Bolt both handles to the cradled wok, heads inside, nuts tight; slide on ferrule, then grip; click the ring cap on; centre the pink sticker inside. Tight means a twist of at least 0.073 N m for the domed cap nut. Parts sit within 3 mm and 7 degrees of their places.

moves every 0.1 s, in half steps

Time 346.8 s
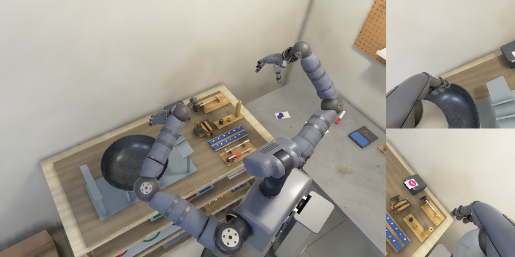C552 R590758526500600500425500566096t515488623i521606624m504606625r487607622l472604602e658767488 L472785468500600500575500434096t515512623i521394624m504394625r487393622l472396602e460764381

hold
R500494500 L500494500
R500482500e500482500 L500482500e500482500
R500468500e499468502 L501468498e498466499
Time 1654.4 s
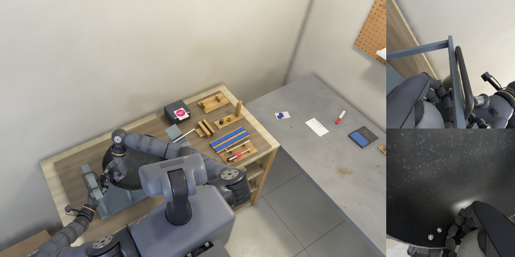C552 R406830427433549444563577492000t517536606i519555608m506544567r490541559l479540554e499795437 L405831427578462550543475413000t518463607i519446608m507456566r490458558l478459553e369794325

R503502503569452555500t500496500i500504499
R503502503571452556500t500497500i500503500
R501500503568454555500t500499500i499504500m500499503r500500502l500500502
R501500498546468538500m500499505r500498503
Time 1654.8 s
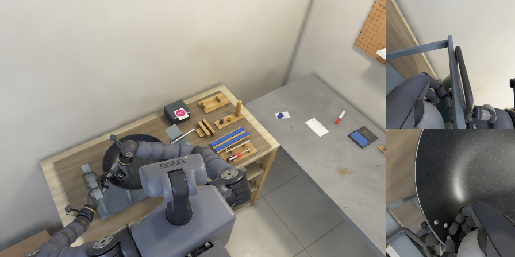C552 R406830427432550446520583552003t517533606i519559608m506544568r490541560l478540554e513799441 L405831427578462550543475413000t518463607i519446608m507456566r490458558l478459553e369794325

R499502497522486519500m500500505r500498503
R498502499508496506500m500500502r500499503l500500502
R498500499m500500502
Rm500500502l500500502
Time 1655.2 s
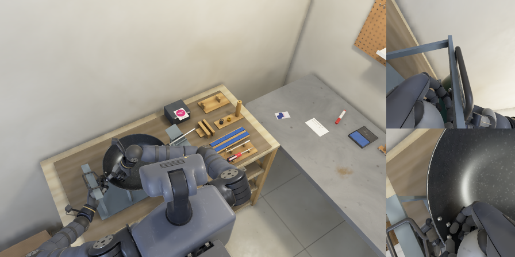C552 R406830427432550447509578562003t517534606i518560608m506543572r490539564l478540557e516800441 L405831427578462550543475413000t518463607i519446608m507456566r490458558l478459553e369794325

Rr500501501
Rt500503501i500496501r500501502l501499502
Rt500504501m500500501
Ri500495500
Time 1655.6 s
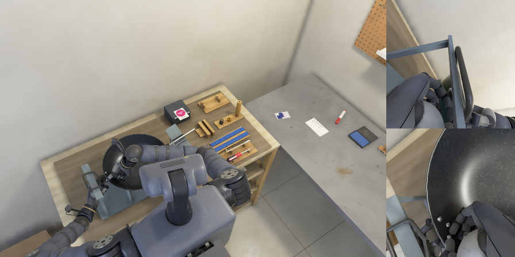C552 R406830427432550447509578561000t517536606i518558608m506543574r491540566l479539559e516800441 L405831427578462550543475413000t518463607i519446608m507456566r490458558l478459553e369794325

Rt500503500i500495500
Rt500497500i500495500
Rt500498499i500499499
Rt501501498i501498498m500500499r500500499l500500499
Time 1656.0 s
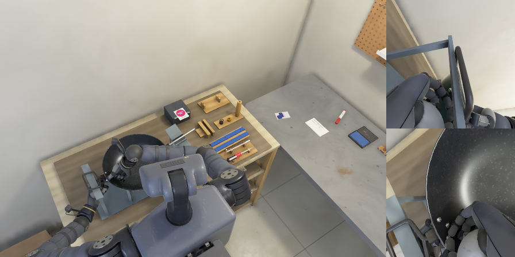C552 R406831427431550447510578561000t517535607i519555608m506543574r491540566l479539559e516800441 L405831427578462550543475413000t518463607i519446608m507456566r490458558l478459553e369794325

Rt501504498i501497498m500500497r500500497l500500497
Rt501505498i501495498
Ri501494497m500500497r500500497l501500497
Rt501506497m500500497r499500497l501501498
